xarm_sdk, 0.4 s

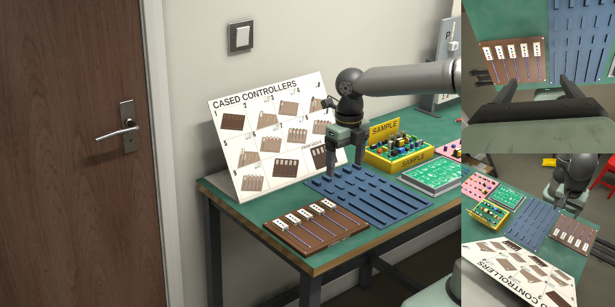R 374 162 155, 0 0 -100, 1 -100 0, 90. Camera -548 1130 857, 74 -50 -45, -56 -83 -2
arm.set_servo_cartesian([373.8, 162.2, 154.8, -179.8, -0.2, 0.5])
arm.set_gripper_position(696)

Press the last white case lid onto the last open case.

finish()
